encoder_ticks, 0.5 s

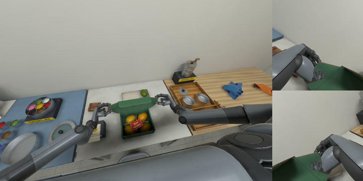R joints 30 85 -88 120 94 43 50, 465 -229 206, 35 90 -26, 93 -36 1, 25, tips 17 26 123, 25 67 125, 6 68 125, -13 40 66. L joints -3 64 -44 125 124 23 3, 458 114 204, 38 -89 -27, -92 -39 1, 25, tips 17 -26 124, 25 -68 125, 6 -68 125, -13 -40 67. Torso joints 821. Base. Camera 125 -13 770, 62 -11 -77, -17 -98 0
2394,3019,1047,3417,3122,2536,2612,25,17,26,123,25,67,125,6,68,125,-13,40,66,2016,2771,1552,3471,3455,2305,2081,25,17,-26,124,25,-68,125,6,-68,125,-13,-40,67,821,0,0,2048

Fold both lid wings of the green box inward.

2394,3020,1047,3417,3122,2536,2612,7,17,34,123,24,55,125,6,58,125,-13,40,66,2016,2771,1552,3471,3454,2305,2081,7,17,-34,123,24,-56,125,6,-58,125,-13,-41,67,821,0,0,2048
